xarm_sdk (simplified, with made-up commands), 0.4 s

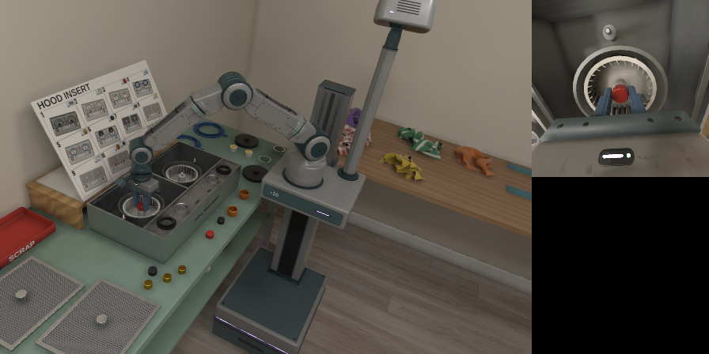R 482 -439 905, 1 0 -100, -5 -100 0, 29. Base. Camera 1362 278 1834, -79 -26 -56, -41 90 16
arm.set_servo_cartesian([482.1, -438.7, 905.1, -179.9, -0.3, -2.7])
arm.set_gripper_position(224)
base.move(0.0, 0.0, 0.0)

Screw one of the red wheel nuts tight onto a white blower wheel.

arm.set_servo_cartesian([482.7, -436.5, 904.9, -179.5, 0.0, -22.4])
arm.set_gripper_position(0)
